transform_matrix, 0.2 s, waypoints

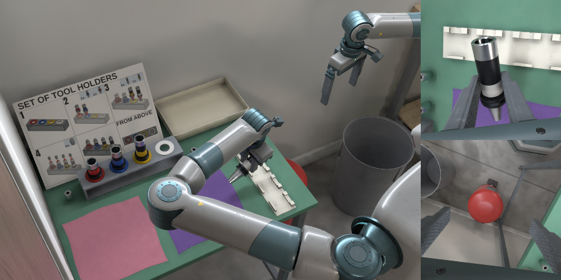R 527 -284 208, 0 0 -100, 0 100 0, 128. L 551 81 99, 16 -15 -97, -99 -1 -16, 34. Base. Camera -103 800 1366, 49 -42 -77, -64 -77 1
right matrix: -1.000 0.000 -0.002 0.527 0.000 1.000 0.002 -0.284 0.002 0.002 -1.000 0.208; gripper: 0.128
left matrix: -0.012 -0.987 0.163 0.551 -0.988 -0.014 -0.153 0.081 0.153 -0.163 -0.975 0.099; gripper: 0.034
base: 0.000 0.000 0.000

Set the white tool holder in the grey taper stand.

right matrix: -1.000 0.000 -0.002 0.526 0.000 1.000 0.002 -0.284 0.002 0.002 -1.000 0.208
left matrix: 0.070 -0.968 0.242 0.580 -0.940 -0.145 -0.308 0.113 0.334 -0.206 -0.920 0.111; gripper: 0.024
